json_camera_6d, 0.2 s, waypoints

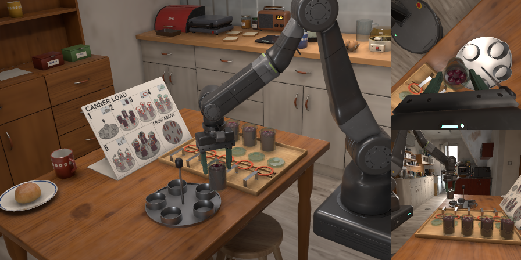R 67 116 1314, 8 91 40, -96 17 -20, 65. Base. Camera 1536, -8 -91 -40
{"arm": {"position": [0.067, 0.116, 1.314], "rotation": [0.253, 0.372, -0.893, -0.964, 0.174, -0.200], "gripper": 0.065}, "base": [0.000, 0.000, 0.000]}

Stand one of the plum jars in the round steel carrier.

{"arm": {"position": [0.006, 0.133, 1.287], "rotation": [0.252, 0.368, -0.895, -0.965, 0.168, -0.203], "gripper": 0.055}, "base": [0.000, 0.000, 0.000]}
